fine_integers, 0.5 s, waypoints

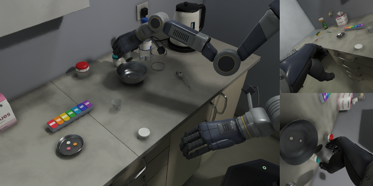R 592 -556 874, 8 -67 -73, 96 26 -13, 41, tips 16 19 124, 22 74 125, 4 75 125, -12 76 122, -28 88 110. L 508 31 897, 31 -21 -93, -94 10 -33, 65, tips 15 -7 125, 21 -86 126, 3 -87 126, -12 -87 122, -28 -89 109. Camera 765 431 1475, -18 -74 -64, -97 25 -2
59181,-55607,87414,14930,20498,-7231,4102,1629,1856,12412,2164,7365,12513,403,7550,12549,-1236,7570,12153,-2771,8756,10975,50754,3076,89703,-19692,22570,-5622,6458,1499,-691,12451,2116,-8627,12583,344,-8672,12569,-1241,-8698,12173,-2778,-8870,10940

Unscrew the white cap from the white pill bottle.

58533,-55719,87578,14445,18612,-3420,2608,1904,6259,10705,2054,4882,11808,439,6004,12080,-1181,7005,12061,-2772,8822,10989,50770,3069,89693,-19693,22568,-5623,6487,1573,-655,12451,2120,-8608,12583,349,-8757,12568,-1237,-8650,12171,-2774,-8874,10964
